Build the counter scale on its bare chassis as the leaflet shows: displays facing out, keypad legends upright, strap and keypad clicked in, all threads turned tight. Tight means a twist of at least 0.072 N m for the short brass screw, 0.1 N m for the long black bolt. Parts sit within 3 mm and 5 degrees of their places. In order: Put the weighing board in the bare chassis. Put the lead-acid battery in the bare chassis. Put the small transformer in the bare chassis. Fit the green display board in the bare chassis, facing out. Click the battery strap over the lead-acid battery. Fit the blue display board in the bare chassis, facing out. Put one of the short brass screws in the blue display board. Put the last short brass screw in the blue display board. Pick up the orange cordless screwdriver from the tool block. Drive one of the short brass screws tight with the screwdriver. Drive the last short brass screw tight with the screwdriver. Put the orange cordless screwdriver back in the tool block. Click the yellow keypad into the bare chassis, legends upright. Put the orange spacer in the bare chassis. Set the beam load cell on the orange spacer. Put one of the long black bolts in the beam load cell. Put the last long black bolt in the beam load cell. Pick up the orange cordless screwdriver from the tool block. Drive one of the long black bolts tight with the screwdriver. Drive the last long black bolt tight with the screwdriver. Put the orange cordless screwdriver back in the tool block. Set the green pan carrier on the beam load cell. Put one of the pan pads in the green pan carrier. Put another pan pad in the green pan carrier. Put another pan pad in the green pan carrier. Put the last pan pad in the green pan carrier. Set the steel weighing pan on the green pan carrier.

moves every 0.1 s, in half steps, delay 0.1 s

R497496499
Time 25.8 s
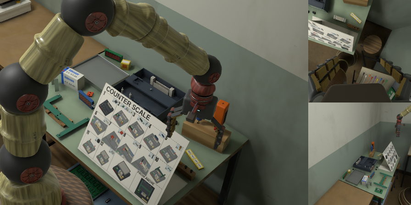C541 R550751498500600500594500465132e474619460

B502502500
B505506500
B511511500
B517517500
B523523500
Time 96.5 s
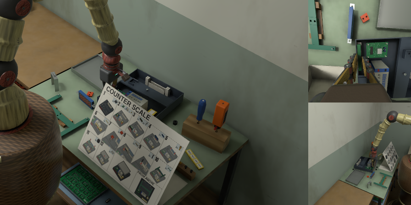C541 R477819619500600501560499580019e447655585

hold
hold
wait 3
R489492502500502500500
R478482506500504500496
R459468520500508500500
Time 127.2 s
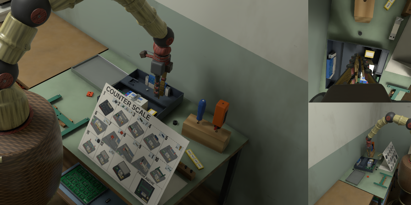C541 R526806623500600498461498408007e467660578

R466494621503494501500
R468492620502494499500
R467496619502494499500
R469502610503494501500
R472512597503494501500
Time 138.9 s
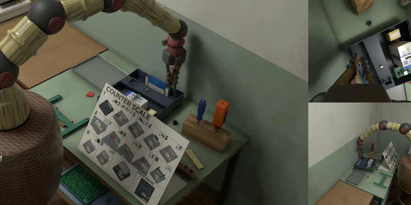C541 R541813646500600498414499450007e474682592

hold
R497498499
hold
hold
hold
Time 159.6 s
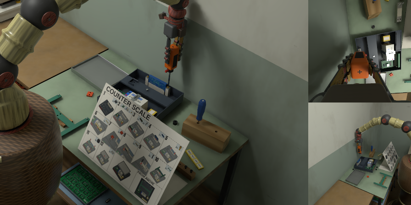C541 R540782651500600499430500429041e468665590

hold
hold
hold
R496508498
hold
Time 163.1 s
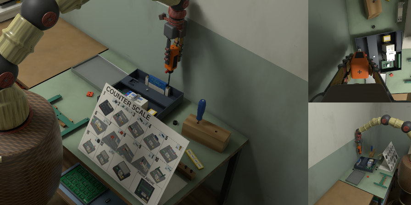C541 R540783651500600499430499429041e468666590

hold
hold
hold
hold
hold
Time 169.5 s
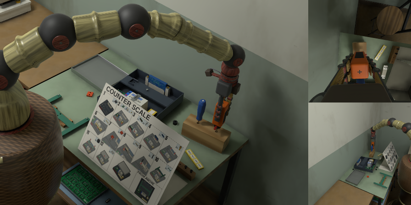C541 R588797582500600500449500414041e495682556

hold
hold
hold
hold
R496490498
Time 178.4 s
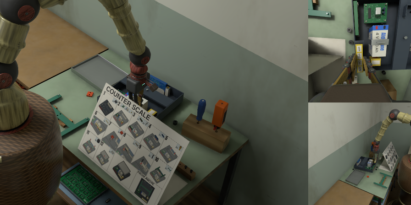C541 R505815600500600500560500580023e461654571

hold
hold
R497498499500502500500
R497502499
R497508499
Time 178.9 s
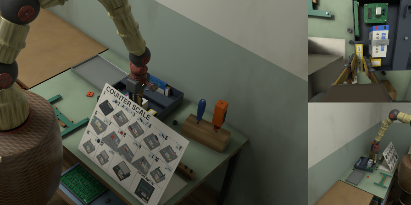C541 R505815600500600500559500580023e462654571

R495514499
R495518499
R497518499
R496520498
R496524498
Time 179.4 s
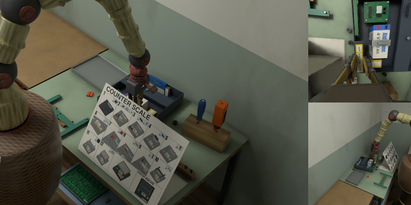C541 R505817600500600500560500580023e463656572

hold
hold
R496518498
R496510498
R496502498
R496496498
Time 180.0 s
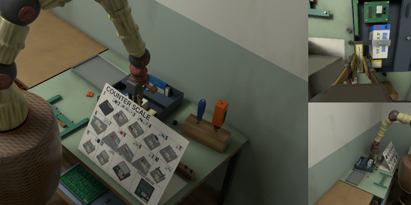C541 R505817600500600500560500580023e463656572

R496494498
hold
hold
R496494498500500500510
R496494498500500500509
hold
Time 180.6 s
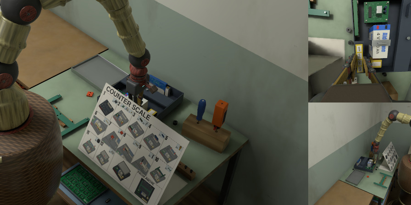C541 R505817600500600500560500580023e462656572

hold
hold
hold
R498492501
R497484502500502500500
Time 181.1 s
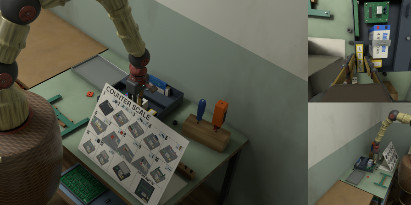C541 R504817600500600500560500580032e462655572

R485468509500508500506
R469452521500516500500
R451442539500526500500
R434444554500536500500
R421458567500544500500
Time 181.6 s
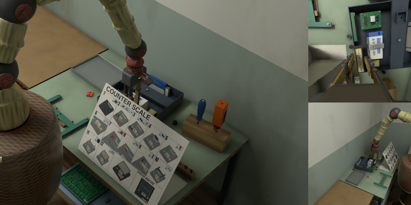C541 R499808605500600500568500573037e455649572

R414476574501550502500
R409494577501554502500
R407510578501554502500
R407522578501554502500
R410530576503552501500
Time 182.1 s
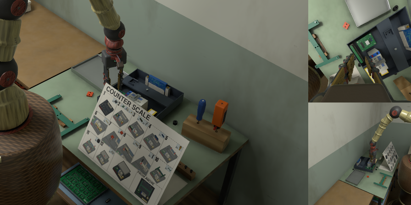C541 R477804624501600499593500536038e441645582

R414542571503550501500
R420558565501546502500
R431570556501540502500
R446570547503532501500
R460558531503522501500
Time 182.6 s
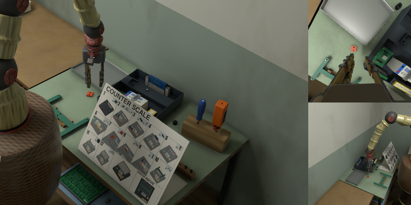C541 R456817642501600499600499494038e432655598

R477540516503512501500
R491520505503506501500
R498506501
hold
hold
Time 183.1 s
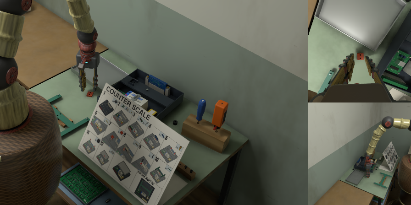C541 R451826647501600500598499482038e430663604

hold
hold
R502498496
R505498497
hold
hold
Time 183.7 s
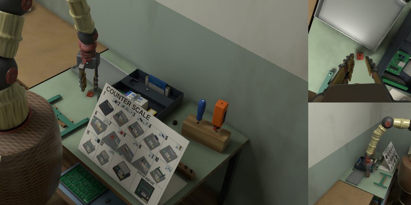C541 R451827647501600500598499483038e431663604

hold
R501504497
R501514497
R501524495
R501526495
R502520496
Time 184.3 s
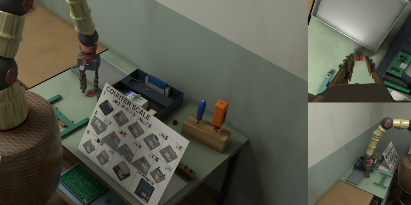C541 R451829647501600500598499483038e432665605

R502512499501500502500
hold
hold
hold
R500498496500500500479
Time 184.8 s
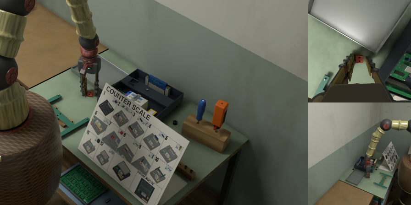C541 R452833647500600500598500483038e433668607

hold
hold
R500496500
hold
hold
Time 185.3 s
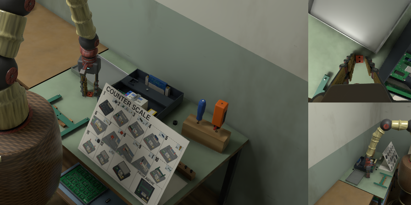C541 R452833647500600500598500483035e433668607

hold
hold
hold
hold
hold
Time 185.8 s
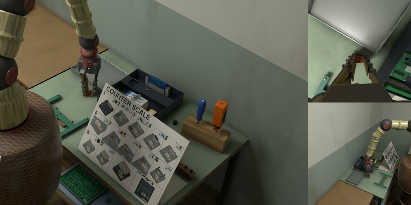C541 R452833647500600500598500483025e433668607

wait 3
R501486497
R502472496500502500500
R513448499500504500500
R527432502500508500500
R554422507500514500500
R579426510498522501500
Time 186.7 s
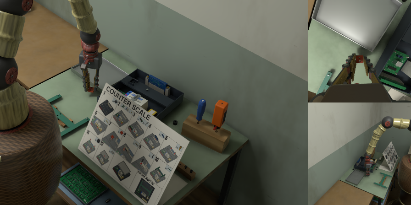C541 R454824647500600500598500480025e433662603

R603436515498528501500
R615446516500532500500
R623462517500532500500
R622476515500532500500
R606498513499530498500
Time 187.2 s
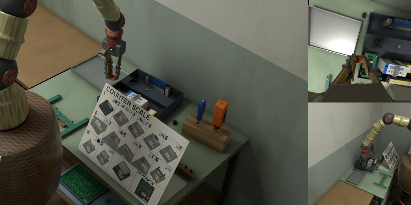C541 R480809651499600500590501456025e444658597

R584512512501524497500
R552518508501514497500
R525516503501508497500
hold
hold
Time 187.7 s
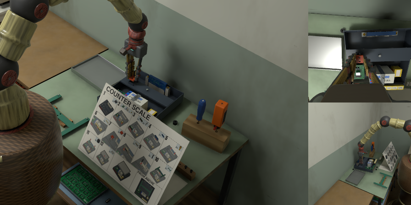C541 R500813654499600499580501440025e454666598

R496496498
hold
hold
hold
R496496500
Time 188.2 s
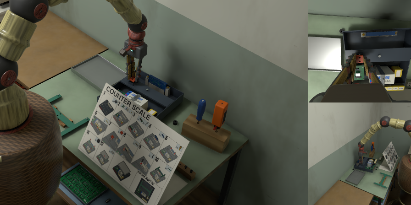C541 R500813654499600500580500440025e454667598

hold
hold
hold
R497498499
R497500499
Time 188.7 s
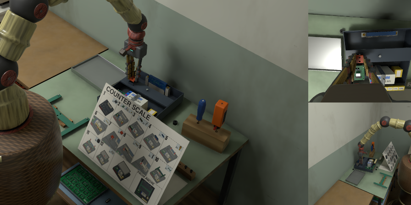C541 R500813654499600500580500440025e454667598

R497506499
R497510499
R499510498
R499506498
hold
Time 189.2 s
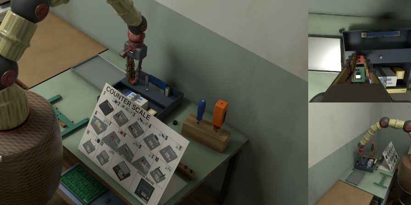C541 R500815654499600500580500440025e455668599

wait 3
R496496498500500500510
R496496498500500500507
R497496499
hold
hold
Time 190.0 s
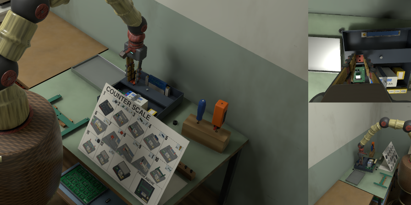C541 R500816654499600500580500440031e455669599

hold
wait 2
R499486494502498499500
R500476488502496499508
R508460471500486500500
R516450450500476500500
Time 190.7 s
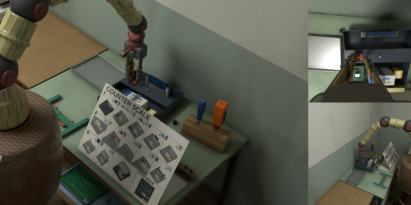C541 R500813653500600500582500442032e454667598

R529442424500464500500
R534444406500454500500
R540456393500448500500
R543472390498446501500
R542490385497444499500
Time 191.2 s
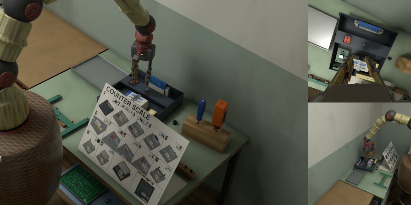C541 R509801631500600501597501477040e456654584

R544502384497442499500
R543506382499440498500
R545508381499440498500
R543514382499442498500
R541522386499444498500
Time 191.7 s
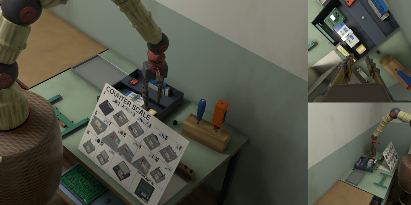C541 R520802604499600501597500524040e463651568

R539536392497446499500
R538548397496450498500
R535554408498454497500
R530552419499460498500
R522540440499470498500
